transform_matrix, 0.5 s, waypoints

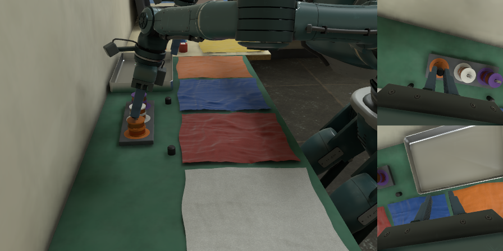R 477 -280 113, 26 0 -97, 1 -100 0, 40. L 571 101 75, 28 1 -96, 1 -100 -1, 17. Base. Camera 476 939 449, -3 -89 -45, -100 4 -1
right matrix: 0.967 0.006 0.255 0.477 0.005 -1.000 0.005 -0.280 0.255 -0.003 -0.967 0.113; gripper: 0.040
left matrix: 0.959 0.006 0.284 0.571 0.002 -1.000 0.014 0.101 0.284 -0.013 -0.959 0.075; gripper: 0.017
base: 0.000 0.000 0.000

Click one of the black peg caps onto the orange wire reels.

right matrix: 0.967 0.006 0.255 0.477 0.005 -1.000 0.004 -0.280 0.255 -0.003 -0.967 0.113
left matrix: 0.958 0.006 0.287 0.572 0.002 -1.000 0.015 0.101 0.287 -0.013 -0.958 0.072; gripper: 0.000
